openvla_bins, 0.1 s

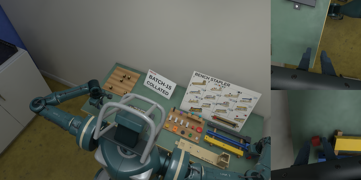R 702 405 1157, -2 59 81, -98 -15 9, 32. L -228 101 1225, 1 59 81, -45 73 -52, 25. Base. Camera 1203, 1 -59 -81

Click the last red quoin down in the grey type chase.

128 129 130 128 128 128 74 128 128 128 128 128 128 58 128 128 128
